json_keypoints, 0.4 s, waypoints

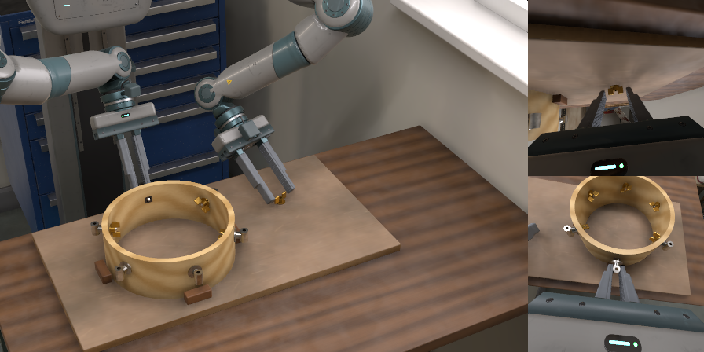R 466 -18 79, 56 3 -83, 6 -100 0, 15. L 540 261 42, 77 27 -57, -33 94 0, 48. Camera 1919 -360 1152, -75 32 -58, 39 92 1
{"right": {"points": [398.6, -21.9, 178.2, 465.0, -0.3, 79.1, 467.0, -35.2, 79.0]}, "left": {"points": [447.1, 228.3, 110.4, 528.7, 292.8, 41.5, 551.2, 228.4, 41.6]}}

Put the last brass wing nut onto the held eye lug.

{"right": {"points": [403.4, -21.5, 178.4, 470.3, -7.2, 79.3, 471.5, -27.2, 79.3]}, "left": {"points": [446.8, 228.8, 110.2, 528.3, 293.0, 41.0, 550.9, 228.5, 41.5]}}
